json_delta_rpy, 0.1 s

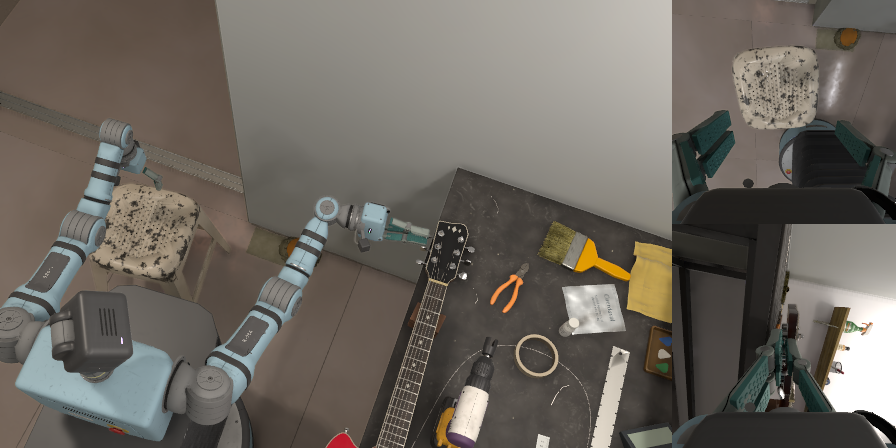R 556 -541 843, 5 -100 -2, 17 -1 98, 5. L 552 211 695, 0 0 -100, 0 -100 0, 120. Camera -211 -486 2397, 42 8 -90, 28 -96 4

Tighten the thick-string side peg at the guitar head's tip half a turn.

{"right": {"rotation": {"roll": 0.1, "pitch": 0.2, "yaw": 0.2}, "grip": 0.31}}
